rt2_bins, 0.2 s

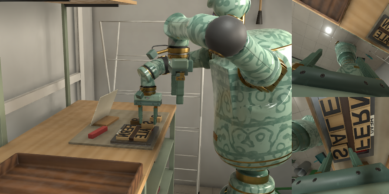R 403 -172 63, 0 -1 -100, 97 -24 0, 50. L 333 185 254, 0 0 -100, 0 -100 0, 110. Camera 485 1246 494, -5 -97 -22, -100 5 0

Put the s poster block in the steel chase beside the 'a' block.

0 130 128 125 128 128 128 158 128 128 128 128 128 128 0
